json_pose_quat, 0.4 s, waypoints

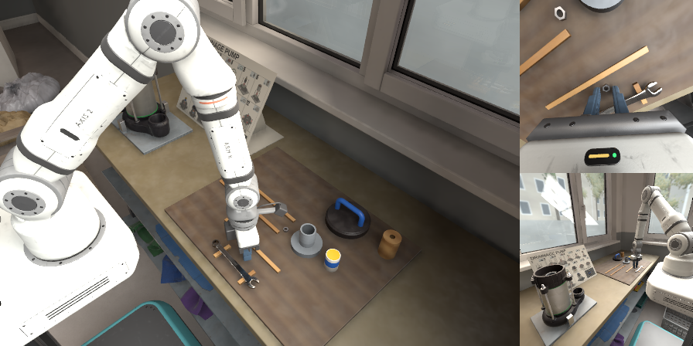R 380 -215 29, 1 0 -100, -47 -88 0, 22. Base. Camera 45 -650 809, 49 55 -68, 74 -67 -1
{"arm": {"position": [0.380, -0.215, 0.029], "rotation": [0.001, -0.971, 0.240, -0.003], "gripper": 0.022}, "base": [0.000, 0.000, 0.000]}

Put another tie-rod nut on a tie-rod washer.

{"arm": {"position": [0.380, -0.215, 0.021], "rotation": [-0.001, -0.972, 0.236, -0.006], "gripper": 0.009}}
